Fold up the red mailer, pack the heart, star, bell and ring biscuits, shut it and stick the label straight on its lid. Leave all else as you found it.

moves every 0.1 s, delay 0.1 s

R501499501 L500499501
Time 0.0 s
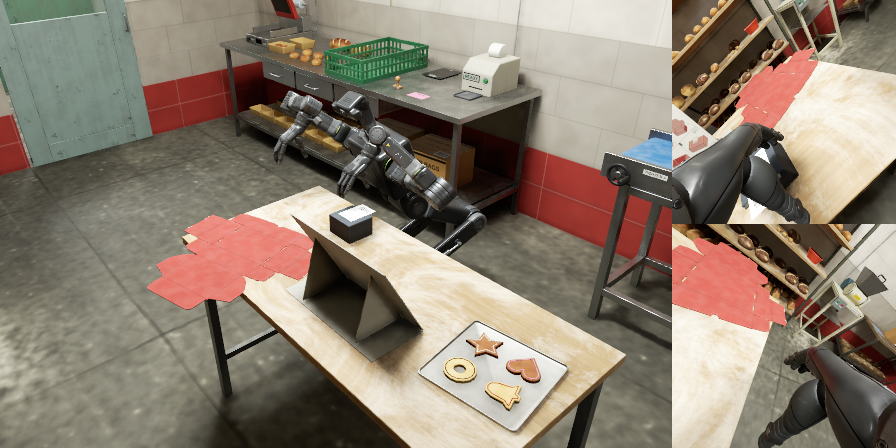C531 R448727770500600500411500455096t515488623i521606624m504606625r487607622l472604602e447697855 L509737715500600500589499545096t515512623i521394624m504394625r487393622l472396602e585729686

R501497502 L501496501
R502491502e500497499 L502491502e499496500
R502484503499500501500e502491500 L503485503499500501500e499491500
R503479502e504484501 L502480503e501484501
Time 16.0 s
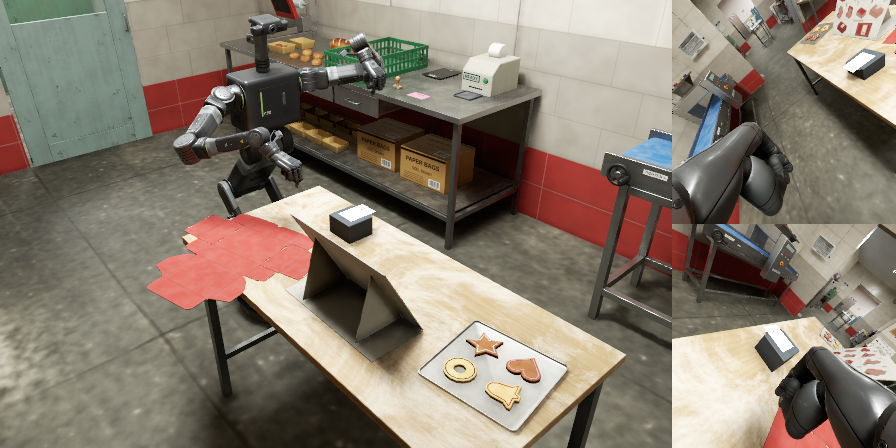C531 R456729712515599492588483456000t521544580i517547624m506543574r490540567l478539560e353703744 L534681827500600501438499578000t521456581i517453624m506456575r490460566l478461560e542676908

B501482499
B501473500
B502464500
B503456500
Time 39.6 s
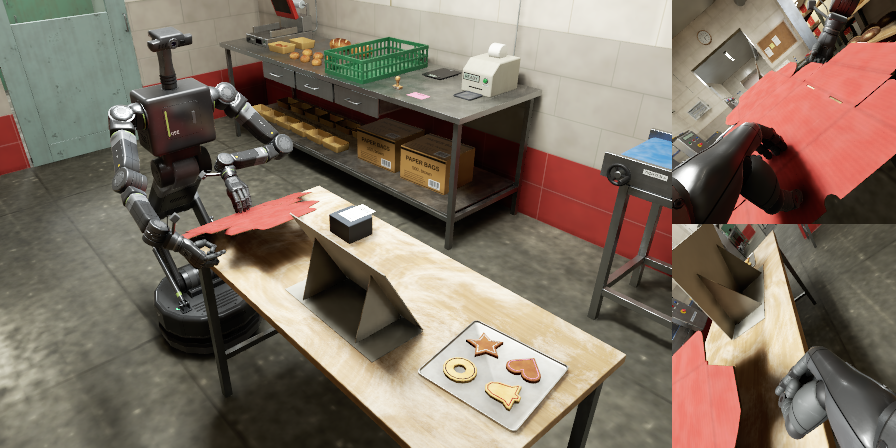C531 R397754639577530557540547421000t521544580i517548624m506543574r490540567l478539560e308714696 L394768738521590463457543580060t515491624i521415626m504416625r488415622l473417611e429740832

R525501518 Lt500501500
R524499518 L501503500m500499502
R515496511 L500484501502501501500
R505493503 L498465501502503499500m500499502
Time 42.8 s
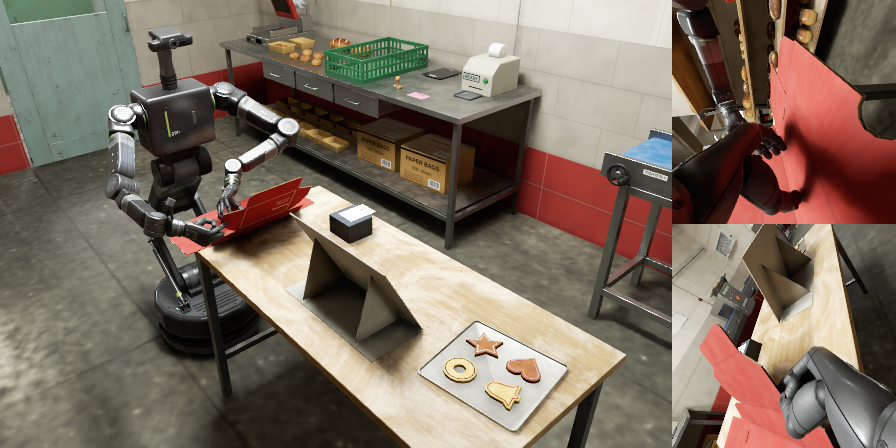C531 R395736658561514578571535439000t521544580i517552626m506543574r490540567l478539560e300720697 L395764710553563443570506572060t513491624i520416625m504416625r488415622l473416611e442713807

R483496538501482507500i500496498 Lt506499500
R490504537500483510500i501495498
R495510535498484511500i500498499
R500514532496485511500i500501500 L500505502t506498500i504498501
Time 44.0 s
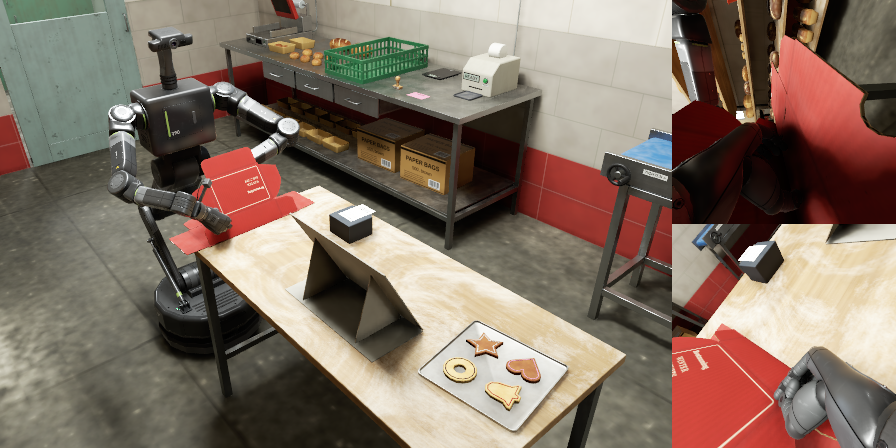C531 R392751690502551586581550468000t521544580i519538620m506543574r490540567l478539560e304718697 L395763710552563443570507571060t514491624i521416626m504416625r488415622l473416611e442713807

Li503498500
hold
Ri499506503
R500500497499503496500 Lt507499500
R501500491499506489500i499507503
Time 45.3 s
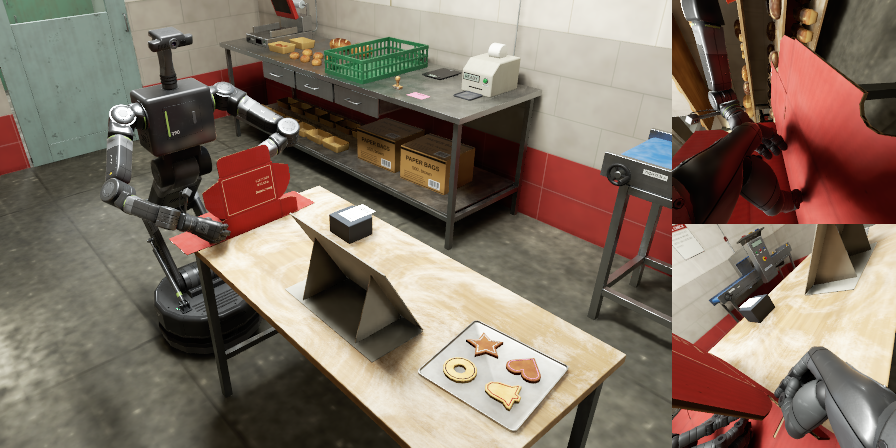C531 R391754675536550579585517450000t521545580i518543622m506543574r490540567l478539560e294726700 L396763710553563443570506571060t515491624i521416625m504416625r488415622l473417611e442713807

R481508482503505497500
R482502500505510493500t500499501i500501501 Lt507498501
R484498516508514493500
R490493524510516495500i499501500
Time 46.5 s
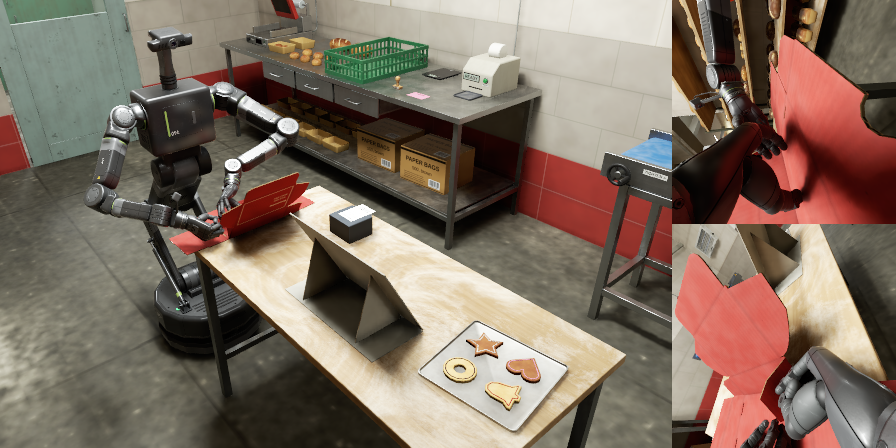C531 R392750685569518569558542431000t521544580i517549625m506543574r490540567l478539560e275735706 L395763710553563443569506572060t515491624i521416625m504416625r488415622l473416611e442713807

R504500501
Lt508499501
hold
Li502497500
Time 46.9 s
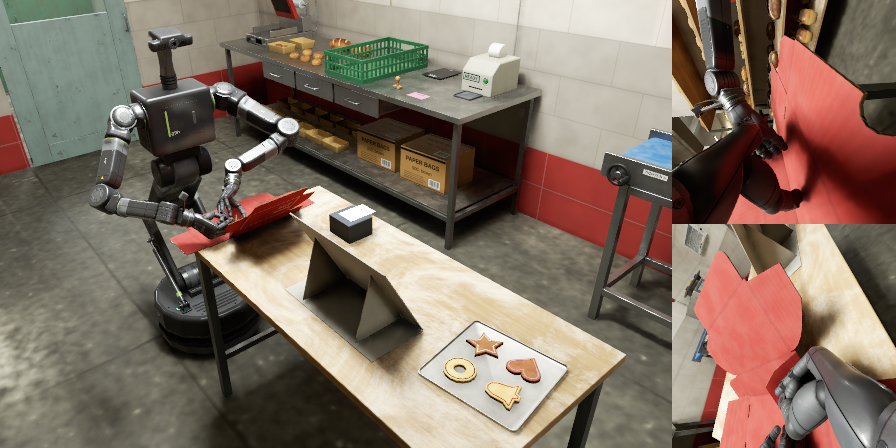C531 R396750686570517570557546432000t521544580i517547624m506543574r490540567l478539560e278735706 L395763710553563443570506571059t515490625i521416626m504416625r488415622l473416611e442713807

Ri500501500
Lt503497500i501499500m500501500
R501501500 Lt501492499i500502500m500503500
Ri499503501 Lt501487499i500505500m500504500
Ri499504501 Lm500502500
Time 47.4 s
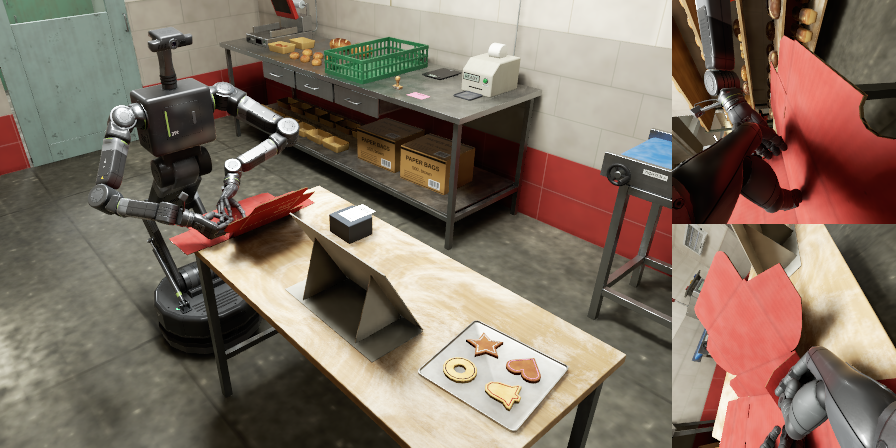C531 R396750686570517569557546432000t521544580i518546624m506543574r490540567l478539560e278735706 L395764710553563443570506572058t514489625i520416626m504417625r488415622l473416611e442713807

Lt502496500
Ri499504501 Lt502503500i502502500m500499500
Ri499500500 Lt502505500i502501500m500498500
Ri500499500 Lt502506501i502500500
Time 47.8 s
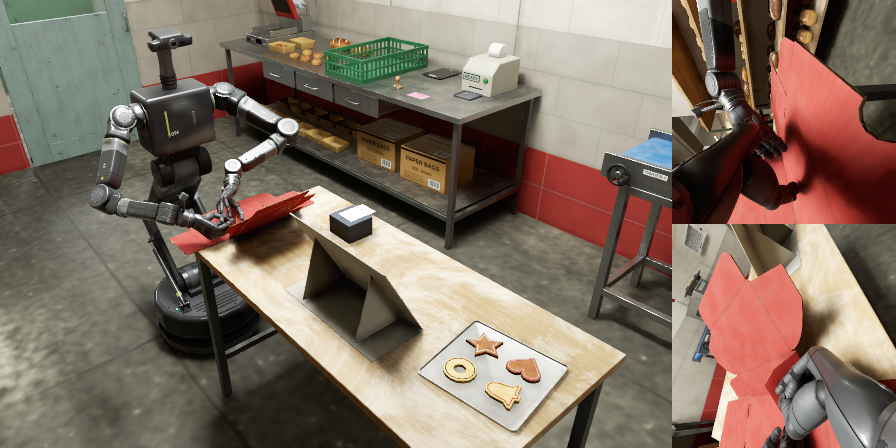C531 R396750686570517570557546432000t521544580i517549624m506543574r490540567l478539560e278735706 L395764710552563443570507571047t513481624i519418626m504419625r488415622l473416611e442713807

hold
Ri499503501 Lt502505500i502499500m500499500
Ri500501500 Lt502505500
R492499498497499499500i500500499
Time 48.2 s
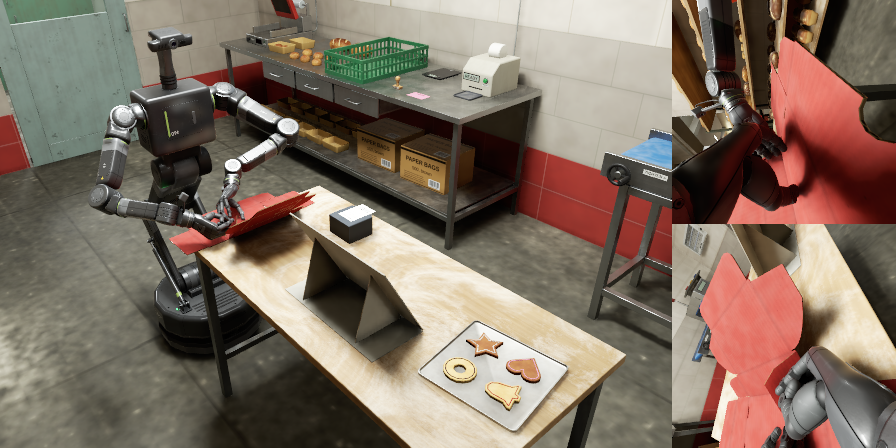C531 R396750686570517570557546432000t521544580i517549625m506543574r490540567l478539560e278735706 L395764710552563443570507571052t513485624i519418625m504417625r488415622l473416611e442713807

R475498492491498497500i500499500 Lt502504500i502499500
R465498486485495495500
R469501484484491495500i501496499
R476504485485489496500i500498499
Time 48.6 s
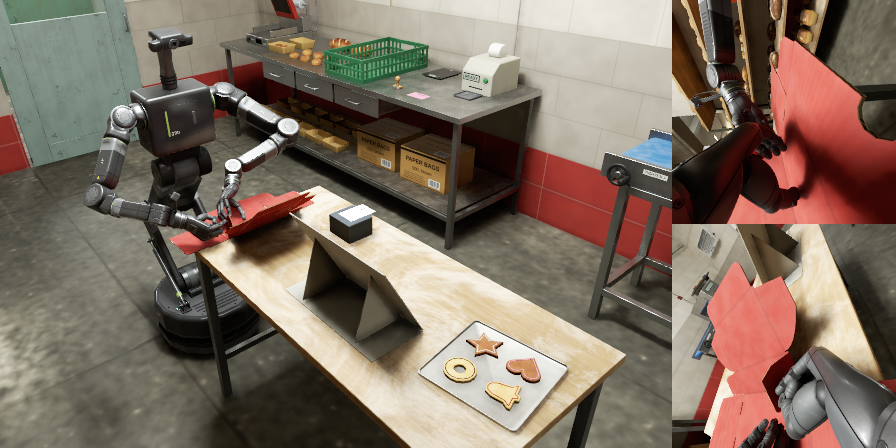C531 R388750683568522569560536429000t521544580i517549625m506543574r490540567l478539560e272735707 L395764710552563443570507571055t512487624i519417625m504417625r488415622l473415611e442713807

R477506487488488497500i500500501 Lm500499500
R475505494495492499500 L502500502503497503500
R474503504506498502500 L504493501506493508500
R474502514514503505500 L505488501508490512500
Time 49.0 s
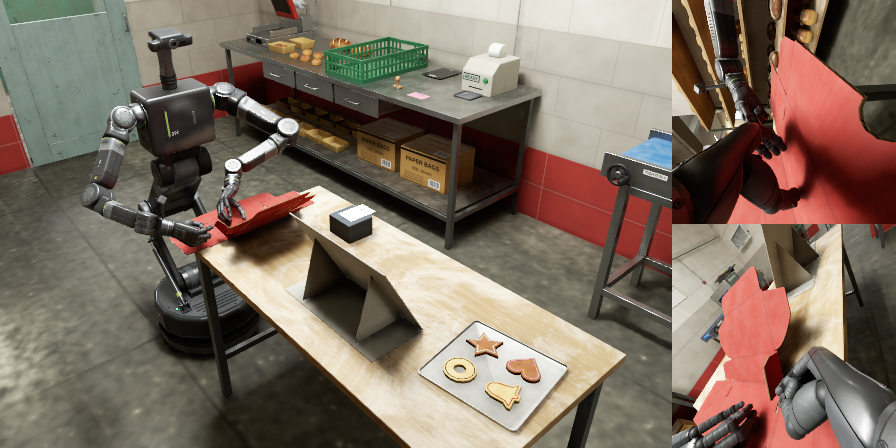C531 R377753678559531575571523434000t521544580i517548625m506543574r490540567l478539560e270734707 L395764710552565444569507572057t513488624i519416625m504416625r488415622l473415611e442713807

R474501518518504506500 L505488500508490514500t501502500l501502500
R473501520518505506500 L504493501508490514500l500498499
R473501520518505506500e469490508 L505496501509489514500i500499500
R474501519518505506500e470488507 L505497500509489514500
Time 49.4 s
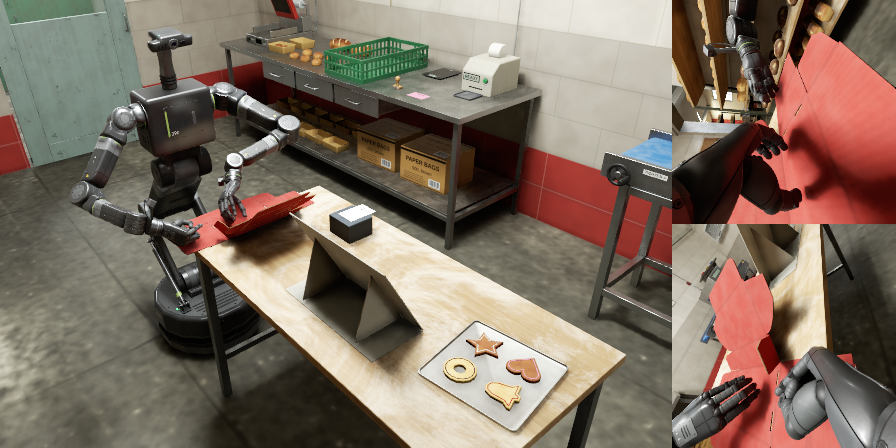C531 R366753684561518577566542437000t521544580i518547624m506543574r490540567l478539560e258733710 L397761710545579459557510582059t514490624i521416625m504416625r488415622l474419611e443709805

R474501519519505506500 L505497500508490515500
R474503520519505506500 L505498500508490515500
R474505523518504506500 L506497500508489514500
R475511526518504505500 L506498500508490514500e501492497
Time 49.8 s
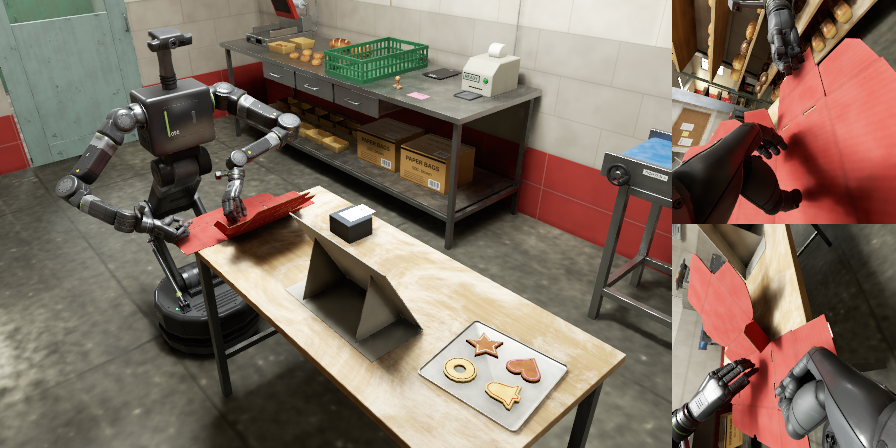C531 R356754691566504575556563446000t521544580i518547624m506543574r490540567l478539560e245728714 L398761711532591475542509590059t514490624i521415625m504416625r488415622l474417611e444707804

R474519530519505505500 L506498500508490514500
R475527533518505506500 L507498500509490514500
R479534532517504506500 L506499501509490514500
R491534527514503503500 L506504500508490513500
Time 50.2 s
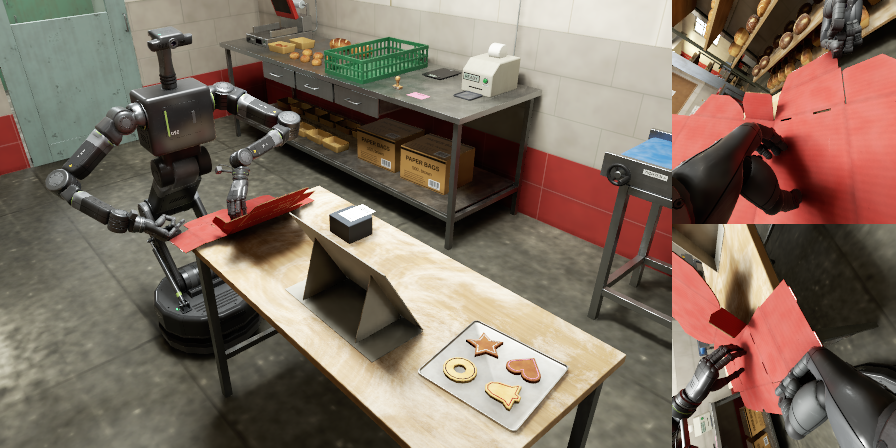C531 R345760702572492569547579460000t521544580i518547624m506542573r490540566l478539560e235724720 L400761711516598490527505596059t514490624i521415625m504416625r488415622l474417611e444704803

R511527519 L506512500506492511500
R524511514502500501500 L504515500504494508500
R525486510 L503510501
R520467510
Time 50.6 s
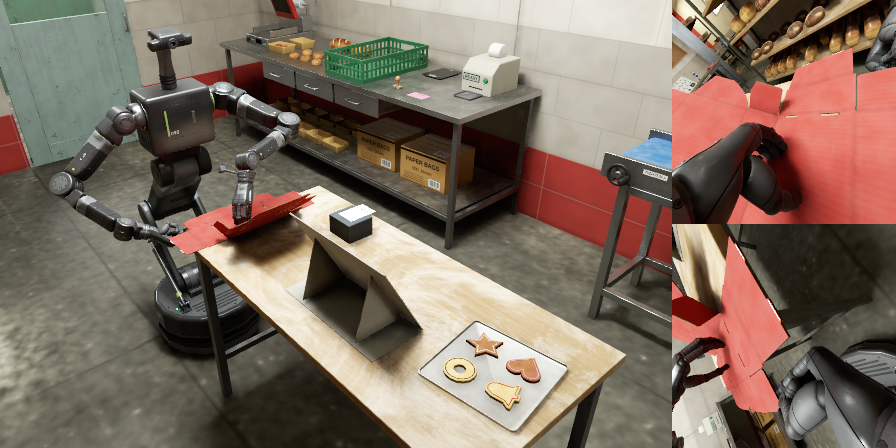C531 R348769711574486566543585470000t521544580i518547624m506543574r490540566l478539560e237729723 L401763711500600500515500599060t514491624i522417625m504416625r488415622l474417611e444706803

R522459514 Lt502500500
R529465522e506491484 Lt502500501
R536477528i499502500e515501486
R533489526e518508490 Lt503499501i499499500
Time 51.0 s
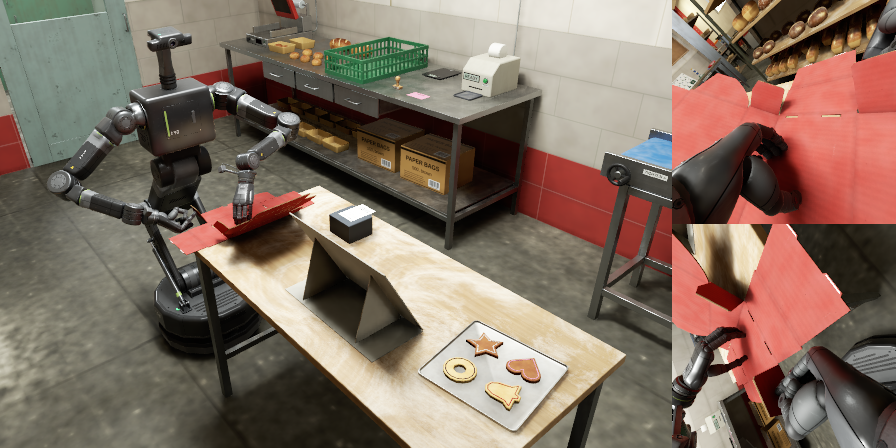C531 R356757716574487566543585469000t521544580i517547624m506543574r490540566l478539560e238725718 L401763711500600500515500599060t514491624i521416625m504416625r488415622l474417611e444706803

R520496516e512507496 Lm499499501
Ri499503501e503502499
hold
Lt503499500
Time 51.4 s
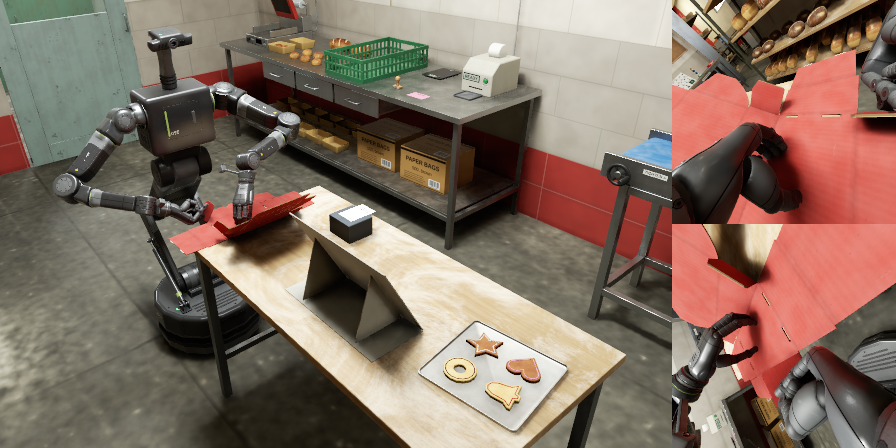C531 R365754723574486566543585469000t521544580i518546624m506543574r490540566l478539560e242728716 L401763711500600500515500599060t514491625i521416625m504416625r488415622l474417611e444705803

Ri499504501
R495501495500500499500 Lt504499500
R479504482500501497500i499504501 Lm499498501
R470514477501502495500
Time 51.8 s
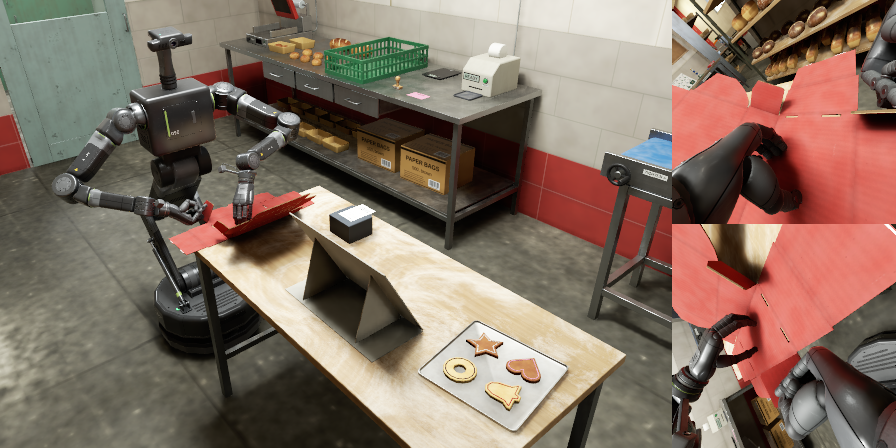C531 R363754722574486566544584469000t521544580i517546624m506543574r490540566l478539560e242727716 L401763711500600500515500599060t514491624i521416625m504416625r488415622l474417611e444706803

R477530489502503491500i499505502
R493541508502503489500i499503501
R508540522502503490500i500501500 Li501499501
R516524525502503493500 Lt504499501
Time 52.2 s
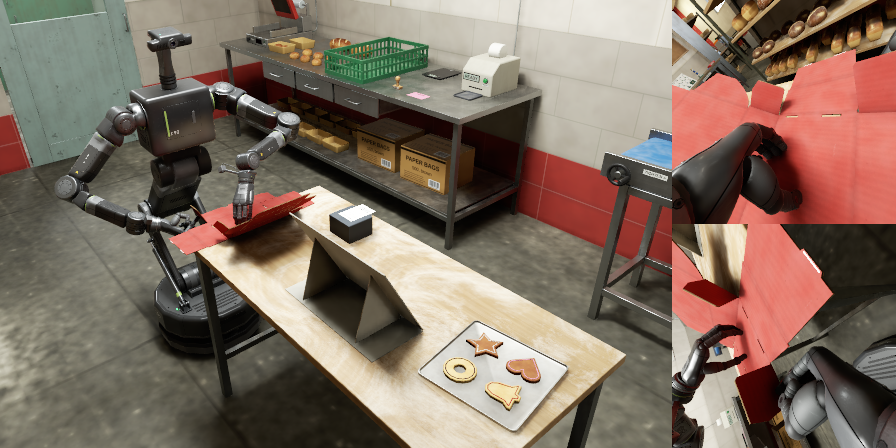C531 R355766719574475563553579469000t521544580i517550625m506543574r490540566l478539560e238734727 L401763711500600500515500599060t514491624i520416625m504416625r488415622l474417611e444706803

R516498520502502498500i500498500
R513477511504502503500i500498500 Lm500498501
R510467500507502510500i500501500 Lt503500500
R510465493510503514500i500498499
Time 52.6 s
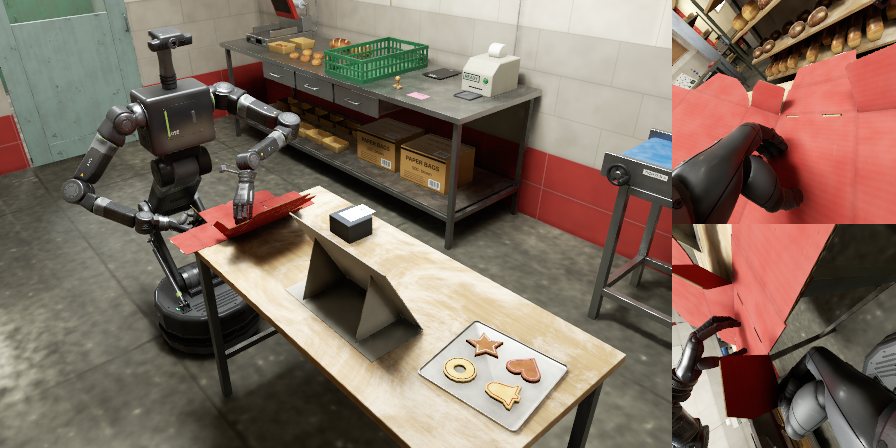C531 R361765726576472559552580471000t521544580i517549625m506543574r490540566l478539560e241739732 L401763711500600500515500599060t515490625i521416626m504416626r488415622l474417611e444706803

R512467487510505516500 Li500499499
R515473484509506516500i501496499
R518477481509507517500 Lm500498500
R517483482507507514500i501494498 Li500501500
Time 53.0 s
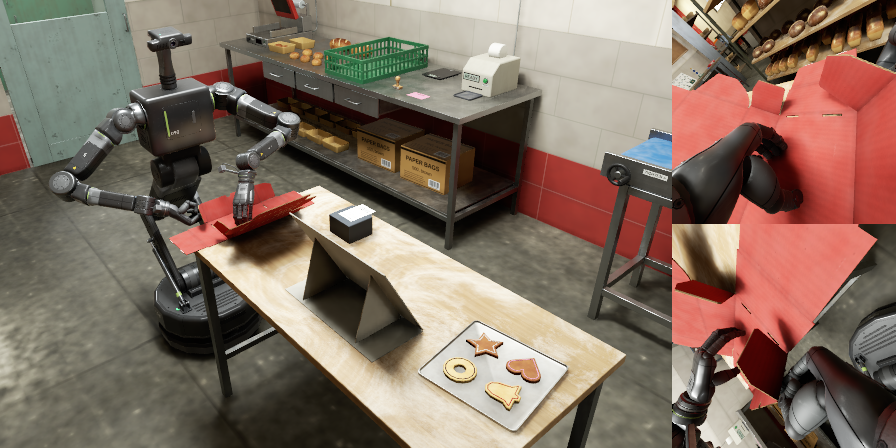C531 R366753720585484549528594482000t521544580i517550625m506543574r490540566l478539560e242722711 L402763711500600500515500599060t516490625i521415625m504415625r488415622l474417611e444705803

R512489487504504508500i500496499
Lt502501500
R502498498i501497499
R502498499499501500500 Lt501502500m501500501
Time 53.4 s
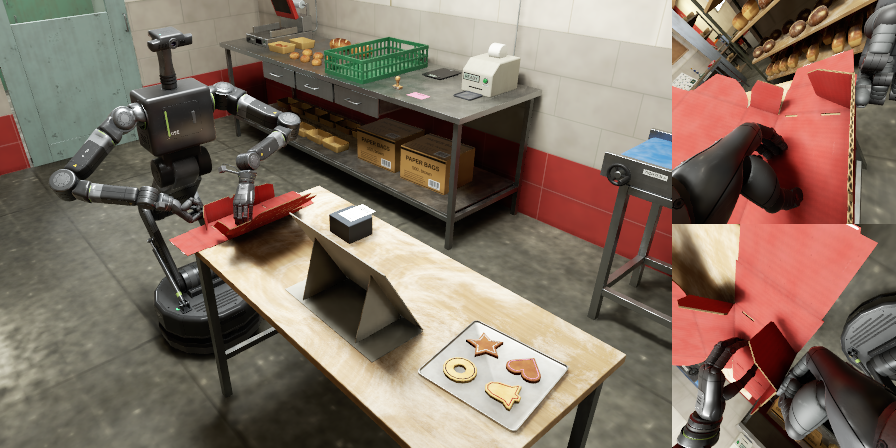C531 R369751717588489546521597485000t521544580i517548624m506543574r490540566l478539560e245720708 L402763711500600500514500599059t516489624i521416625m503414625r488415622l474417611e444705803

Lm501501501
hold
R501499498 Lt501503500
R494505503498497495500i500499500 Lm501501500
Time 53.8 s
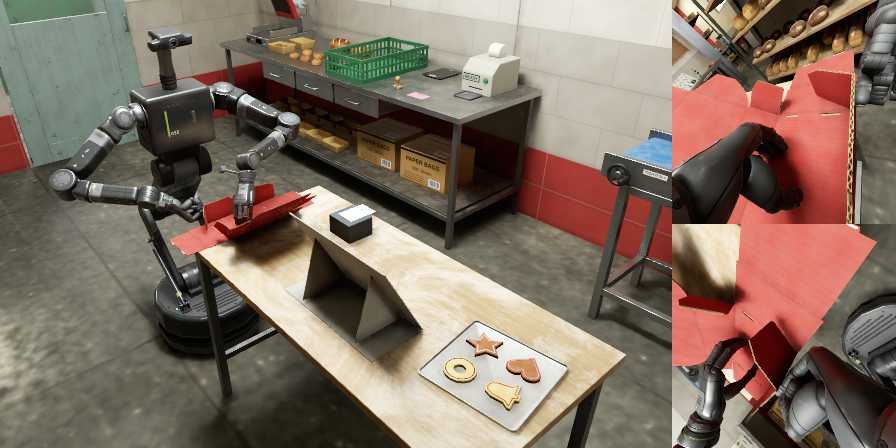C531 R369751717588489546520597484000t521544580i518547624m506543574r490540566l478539560e245720708 L402763711500600500514500599059t516489624i521416625m504414625r488415622l474417611e444706803

R485512509495494489500 Lt500503500m501502500
R473517506493493487500i499500500
R465518497494495489500
R459517483496497493500i499501500 Lt500504500
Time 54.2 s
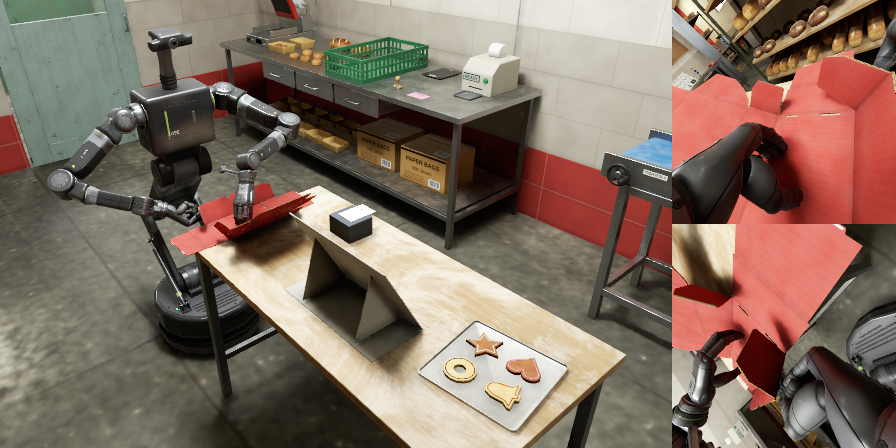C531 R361756719583481553534592480000t521544580i517547624m506543574r490540566l478539560e240722713 L402763711500600500514500599059t516490624i521416625m504415625r488415622l474416611e444706803

R457514473
R459511464499501503500i500501500 Lt500504500i500499500m501502501
R464510458500504510500
R468508452500507515500i500502501 Lt499504500
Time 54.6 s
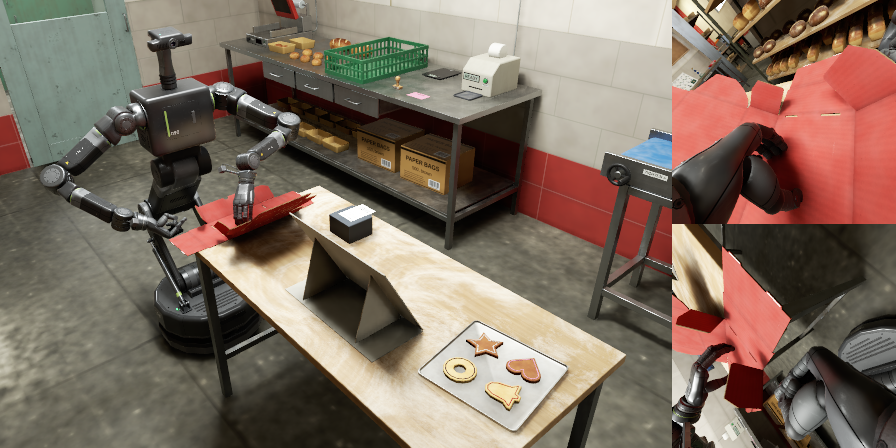C531 R344762707582481554535591478000t521543580i518545624m506543574r490540566l478539560e231720721 L402763711500600500514500599059t516490624i521416625m504415625r488415622l474416611e444706803

R472507451500508517500t500501500i500502501
R480511454499508516500
R490517459499507514500i499502501 Lm500502501
R509512477500504510500
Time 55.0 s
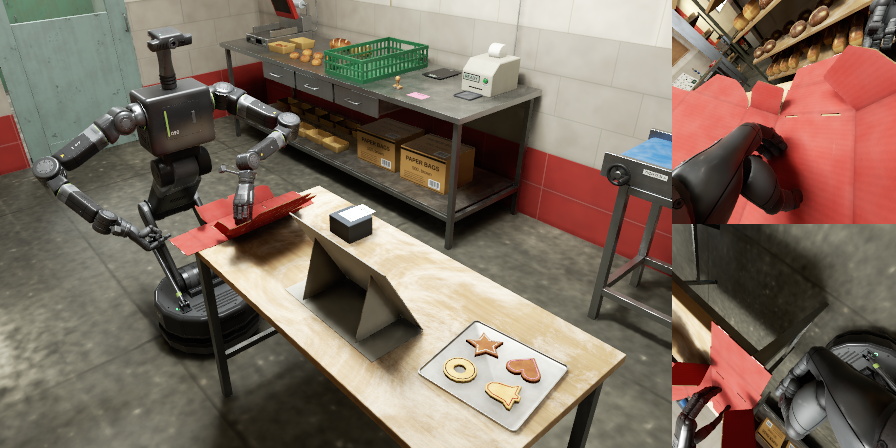C531 R334767687590501544511596475000t521544580i518547624m506543574r490540566l478539560e229710715 L402763710500600499514501599060t516490624i521415625m504416625r488415622l474416611e444706803

R528501498 Lt499504501
R531480509i500501500 Ll500501500
R520460508 Ll499497499
R514447506499499502500 Lm501501500
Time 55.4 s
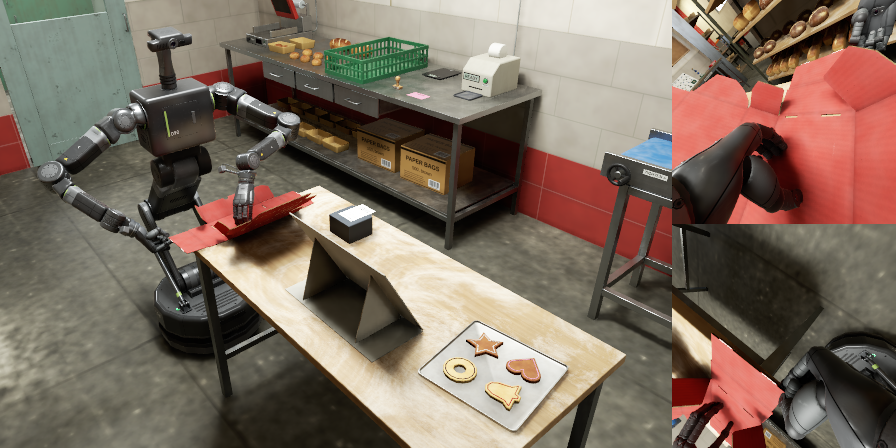C531 R343765685590507542505597475000t521544580i517547624m506543574r490540566l478539560e235713712 L401763710500600500514500599060t515490625i521415625m504416626r488415622l474419611e444706803

R519446509500496503500i500502501
R528449512500493505500i500502501 L500508504
R535455515500491506500i500501500 Lt500504499m501500500
R541463518500491507500i500499500e536509477
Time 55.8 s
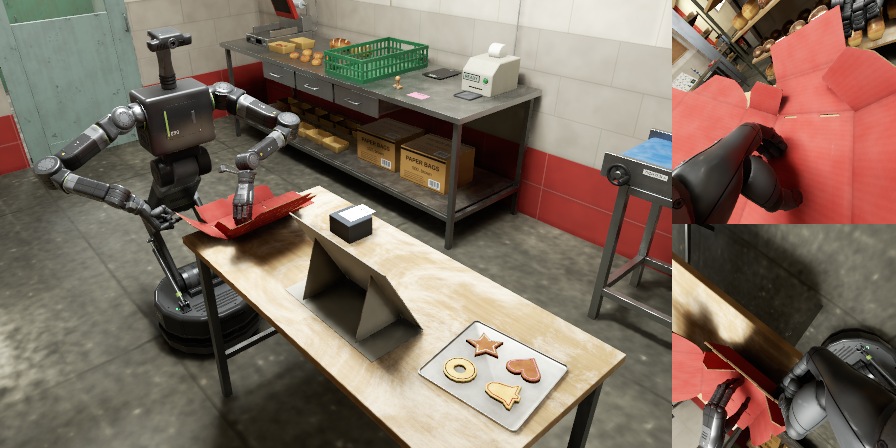C531 R352743690586513549500597474000t521544581i517550625m506543574r490540566l478539560e239707705 L401763711500600500514500599060t515491625i521415625m504417625r488415622l473417611e444705803

R545469521500490508500 Lm500499500
R548477523500490508500i500498499
R549485524500491507500 Lt500503500i500501500
R550495526500494505500i500498499
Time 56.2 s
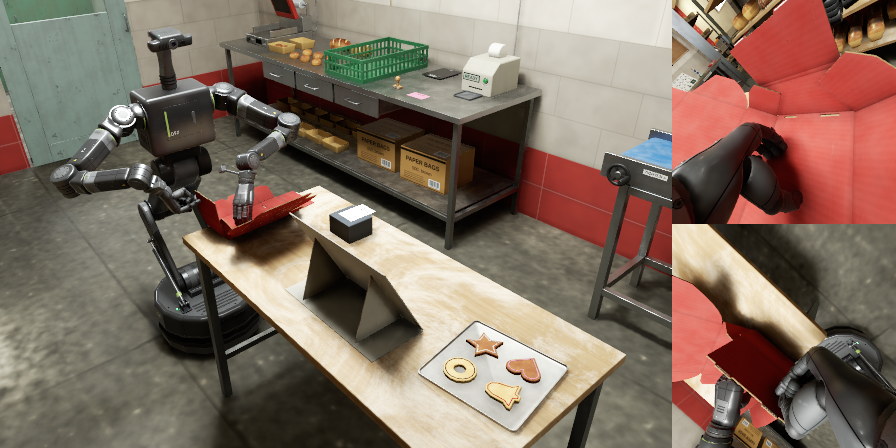C531 R368734698578521559494596474000t521544581i517548624m506543574r490540566l478539560e254711698 L401763711500600500514500599061t515492624i521415625m504417625r488415622l473417611e444706803

R549503527i500498500 Lt500502500m500498501
R535506520i500499500
R516503510
Ri500499500 Lm500497501
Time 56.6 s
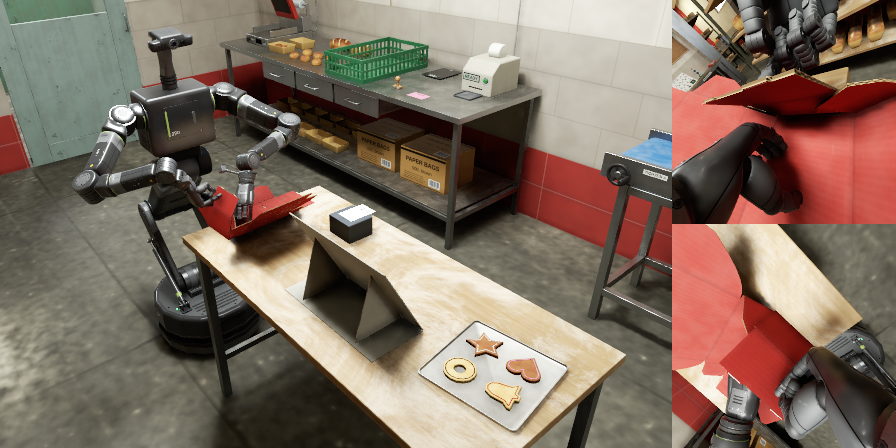C531 R384735707575523562492596474000t521544581i518546624m506543574r490540566l478539560e274716694 L401763711500600500514500599060t515492624i521415625m504417625r488415622l473417611e444706803

hold
Ri499502501 Lt500501500
hold
Ri499504501 Lm499496501
R486500493500501499500
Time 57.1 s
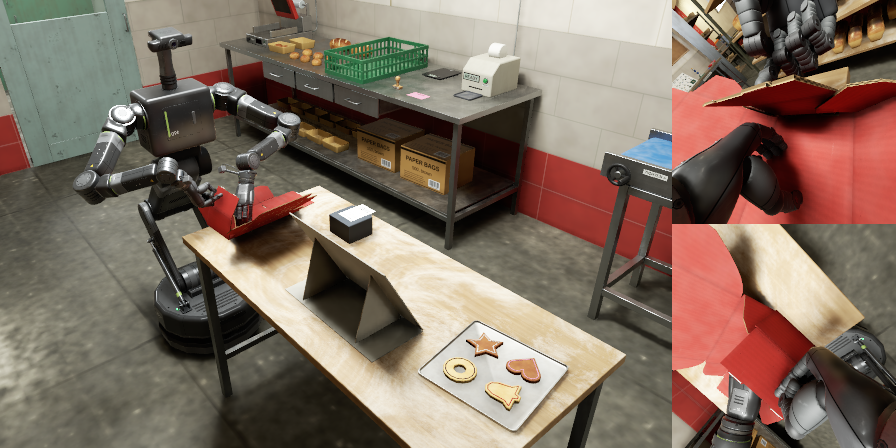C531 R384735707575523562492596474000t521544580i518545624m506543574r490540566l478539560e274716694 L401763711500600500514500599060t515492624i521415625m504417625r488415622l473417611e444706803

R466502482500503498500i499504501 Lt501501501
R451502474500504497500i499505502
R448502472500504496500i499503501 Lt501501501
R456502472496501495500i499504501
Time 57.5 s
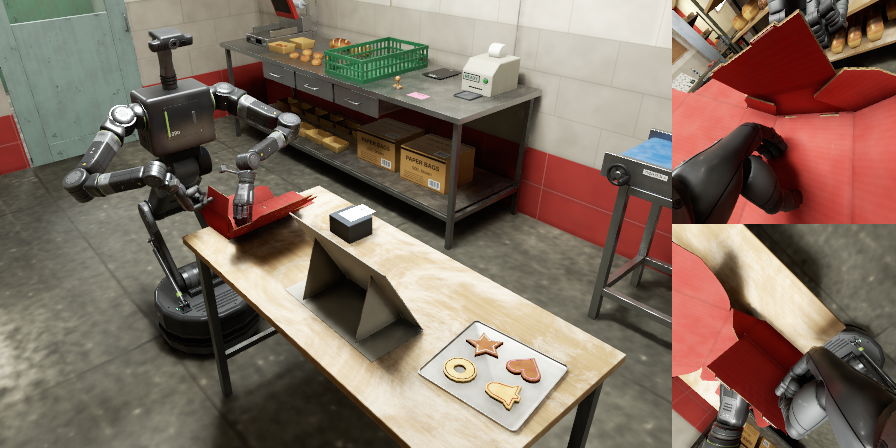C531 R373736700578521559493596474000t521544580i517549625m506543574r490540566l478539560e262714696 L401763711500600500514500599060t515491625i521416625m504416625r488415622l473417611e444706803

R468503472491497494500i500499500 Lm500496501
R481503473487494493500i500501500 L500493508500499500500
R490504474485492493500i501496499 L498473514499496500500
R494504476484491493500 L491464518497491499500t500500499m500500501e508488509
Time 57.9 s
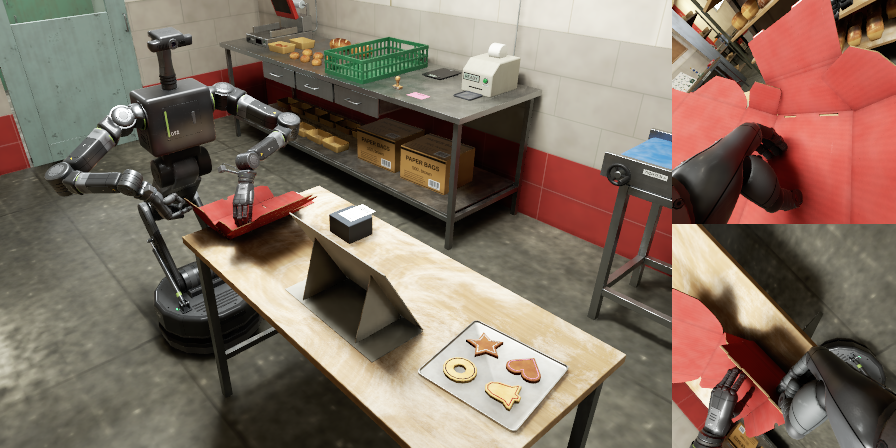C531 R359737689578521559502593464000t521544580i517551625m506543574r490540566l478539560e248710700 L401763712500600501514499599061t515491625i521416625m504413626r488415622l473417611e444705804

R495504477483490492500 L485472522495485498500m500502499e504495507
R494503478483490492500 L479484525494482498500m500503499
R494503477483491492500 L478487525493481498500
R495504477484491493500 L479487524494481498500
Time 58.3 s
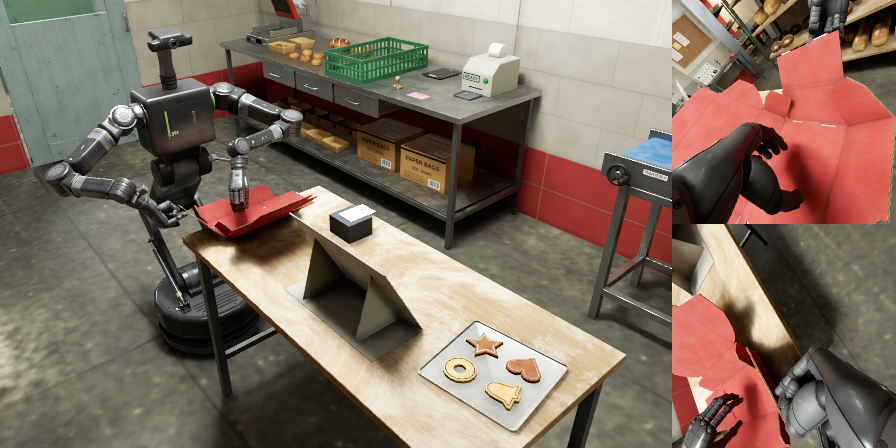C531 R356739678572526564518582446000t521544580i517548625m506543574r490540566l478539560e248711701 L396752720502600495496505600061t515491624i521416625m504415625r488415622l473417611e446704807

R497505477483491493500 L479487524494481499500
R501505480483491492500 L479487524494481499500
R507507482483491491500 L478488525494481498500e484513478
R512508484484492490500e514512499 L479498525492483496500e480517478
